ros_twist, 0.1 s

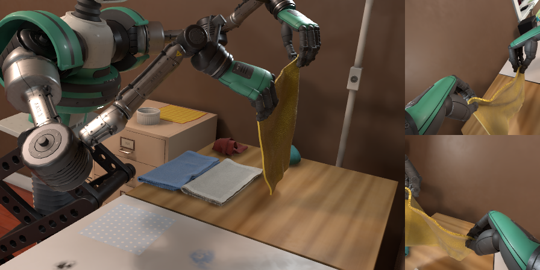R 572 -99 436, 24 52 -82, 97 -20 15, 0, tips 15 35 126, 19 52 126, 4 48 126, -13 47 122, -28 49 109. L 618 76 515, 16 -14 -98, -74 63 -21, 0, tips 15 -42 123, 20 -58 125, 4 -54 123, -13 -53 122, -28 -55 109. Base. Camera 675 -990 670, -24 91 -33, 96 28 7

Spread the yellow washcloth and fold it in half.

right_twist: {linear: {x: -0.021, y: -0.015, z: 0.025}, angular: {x: -0.38, y: 0.05, z: 0.07}}
right_gripper: {position: 0.000}
right_thumb: {thumb_x: 0.000, thumb_y: 0.000, thumb_z: 0.000}
right_index: {index_x: 0.000, index_y: 0.000, index_z: 0.000}
right_middle: {middle_x: 0.000, middle_y: 0.000, middle_z: 0.000}
right_ring: {ring_x: 0.000, ring_y: 0.000, ring_z: 0.000}
right_little: {little_x: 0.000, little_y: 0.000, little_z: 0.000}
left_twist: {linear: {x: -0.011, y: 0.012, z: -0.042}, angular: {x: 0.08, y: 0.09, z: 0.22}}
left_gripper: {position: 0.000}
left_thumb: {thumb_x: 0.000, thumb_y: 0.000, thumb_z: 0.000}
left_index: {index_x: 0.000, index_y: 0.000, index_z: 0.000}
left_middle: {middle_x: 0.000, middle_y: 0.000, middle_z: 0.000}
left_ring: {ring_x: 0.000, ring_y: 0.000, ring_z: 0.000}
left_little: {little_x: 0.000, little_y: 0.000, little_z: 0.000}
cmd_vel: {linear: {x: 0.000, y: 0.000}, angular: {z: 0.00}}
